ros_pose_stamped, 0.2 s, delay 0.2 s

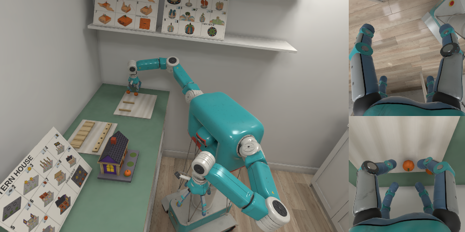R 305 -731 94, -15 -20 -97, 19 -97 17, 52, tips 0 -33 123, 33 0 123, 0 32 123, -32 0 123. L 384 327 139, 0 0 -100, 0 -100 0, 126, tips 0 73 123, 73 0 123, 0 -73 123, -73 0 123. Base. Camera 768 742 934, -41 -71 -58, -89 44 10
right_pose: {position: {x: 0.3049, y: -0.7305, z: 0.0942}, orientation: {x: 0.988, y: 0.090, z: -0.084, w: 0.094}}
right_gripper: {position: 0.0520}
right_thumb: {thumb_x: 0.0000, thumb_y: -0.0329, thumb_z: 0.1232}
right_index: {index_x: 0.0327, index_y: 0.0000, index_z: 0.1232}
right_middle: {middle_x: 0.0000, middle_y: 0.0325, middle_z: 0.1231}
right_ring: {ring_x: -0.0324, ring_y: 0.0000, ring_z: 0.1233}
left_pose: {position: {x: 0.3840, y: 0.3267, z: 0.1389}, orientation: {x: 1.000, y: 0.000, z: 0.000, w: 0.000}}
left_gripper: {position: 0.1261}
left_thumb: {thumb_x: 0.0000, thumb_y: 0.0727, thumb_z: 0.1231}
left_index: {index_x: 0.0728, index_y: 0.0000, index_z: 0.1231}
left_middle: {middle_x: 0.0000, middle_y: -0.0728, middle_z: 0.1231}
left_ring: {ring_x: -0.0728, ring_y: 0.0000, ring_z: 0.1231}
base: {forward: 0.0000, left: 0.0000, turn_left: 0.000}

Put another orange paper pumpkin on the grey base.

right_pose: {position: {x: 0.2947, y: -0.7590, z: 0.0724}, orientation: {x: 0.983, y: 0.114, z: -0.087, w: 0.115}}
right_gripper: {position: 0.0526}
right_thumb: {thumb_x: 0.0000, thumb_y: -0.0322, thumb_z: 0.1232}
right_index: {index_x: 0.0324, index_y: 0.0000, index_z: 0.1232}
right_middle: {middle_x: 0.0000, middle_y: 0.0327, middle_z: 0.1231}
right_ring: {ring_x: -0.0319, ring_y: 0.0000, ring_z: 0.1233}
left_pose: {position: {x: 0.3849, y: 0.3264, z: 0.1387}, orientation: {x: 1.000, y: 0.000, z: 0.000, w: 0.000}}
base: {forward: -0.0009, left: 0.0000, turn_left: 0.000}
